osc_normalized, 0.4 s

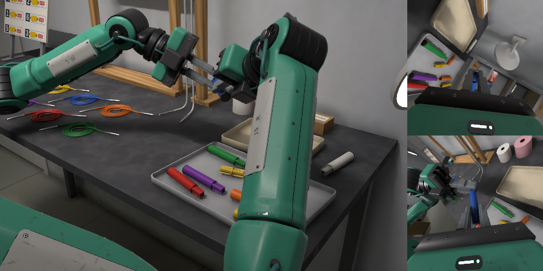R 617 -286 182, 31 78 -54, 63 -60 -49, 18. L 664 -233 175, 37 -81 -46, 37 -33 87, 12. Camera 52 -691 435, 70 56 -45, 62 -78 -1

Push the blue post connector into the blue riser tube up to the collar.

[0.000, 0.000, 0.000, 0.000, 0.000, 0.000, 1.00, 0.078, 0.084, -0.001, 0.000, 0.000, 0.000, 1.00]
